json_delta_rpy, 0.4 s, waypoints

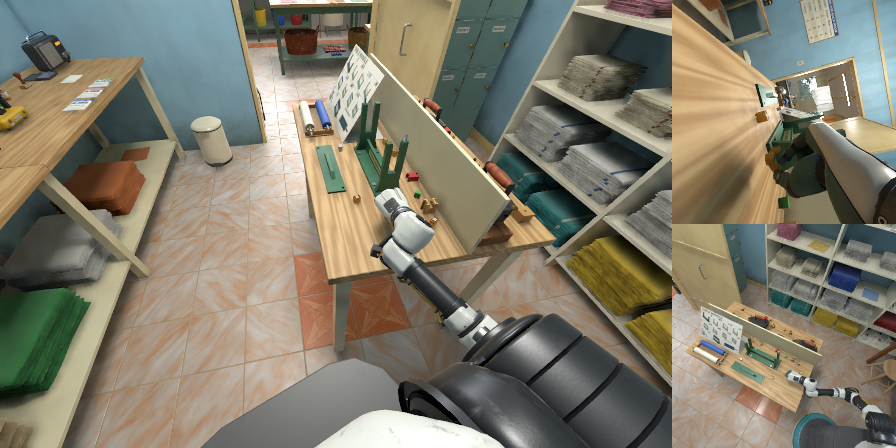R 480 -459 54, 38 -57 -73, 92 16 35, 0, tips 15 38 124, 16 56 125, 7 45 63, -10 43 55, -22 41 51. Base. Head -29 47. Camera 75 -43 613, 57 -32 -75, -48 -88 1

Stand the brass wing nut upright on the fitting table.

{"arm": {"position": {"x": 0.0, "y": 0.5, "z": -16.5}, "rotation": {"roll": -0.9, "pitch": 0.0, "yaw": 1.2}, "thumb": {"thumb_x": 1.0, "thumb_y": 9.5, "thumb_z": -3.4}, "index": {"index_x": 1.4, "index_y": -10.0, "index_z": -3.9}, "middle": {"middle_x": 0.0, "middle_y": 0.0, "middle_z": -0.2}, "ring": {"ring_x": -0.1, "ring_y": 0.3, "ring_z": -0.3}, "little": {"little_x": 0.5, "little_y": -0.3, "little_z": 0.7}}}
